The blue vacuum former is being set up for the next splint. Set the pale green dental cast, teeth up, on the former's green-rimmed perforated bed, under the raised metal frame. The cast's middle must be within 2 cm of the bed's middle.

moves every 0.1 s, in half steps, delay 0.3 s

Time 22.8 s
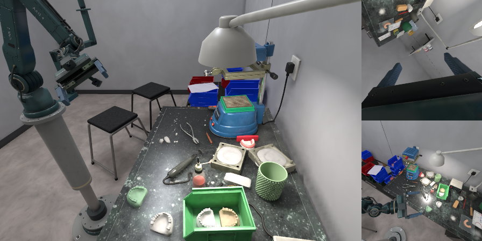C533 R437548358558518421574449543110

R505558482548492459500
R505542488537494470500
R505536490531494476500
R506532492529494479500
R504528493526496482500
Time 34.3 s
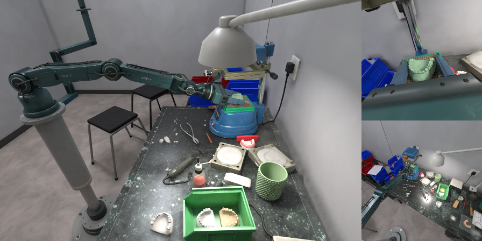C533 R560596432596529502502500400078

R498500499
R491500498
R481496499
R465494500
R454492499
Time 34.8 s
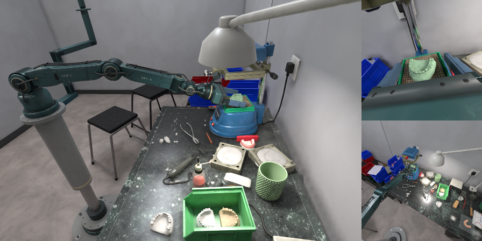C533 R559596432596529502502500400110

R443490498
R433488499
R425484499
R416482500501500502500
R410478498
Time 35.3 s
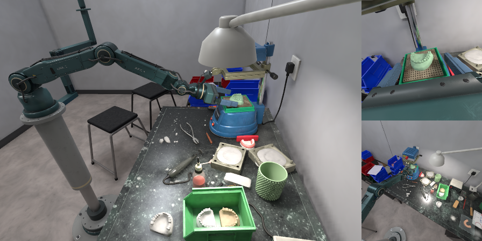C533 R548594431596529502502500400110

R414480498
R427482499
R450488500
R475494499
R492498500
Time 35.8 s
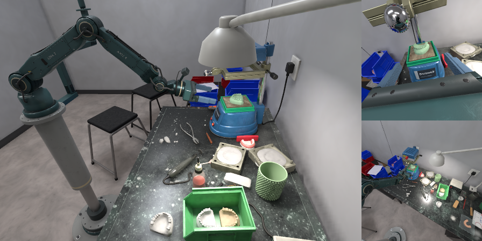C533 R525589431596529502502500400110

R498500501
hold
R500500500
hold
hold
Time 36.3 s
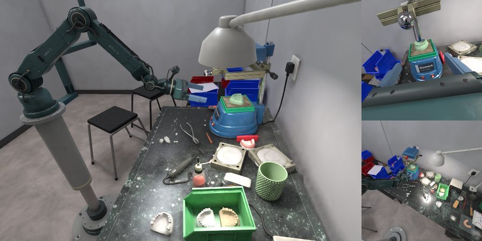C533 R520588431596529502502500400110

hold
hold
hold
hold
hold
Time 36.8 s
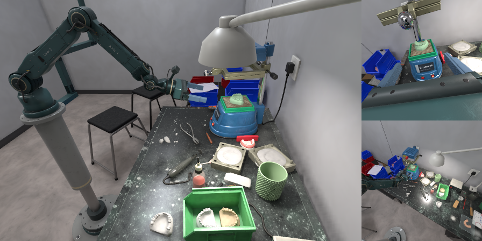C533 R520588431596529502502500400110

hold
hold
hold
hold
hold
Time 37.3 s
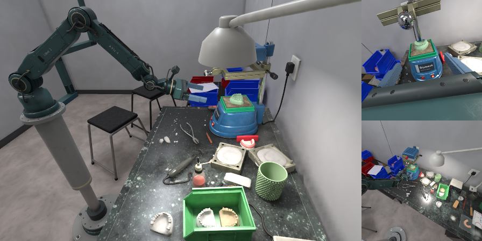C533 R520588431596529502502500400110

done
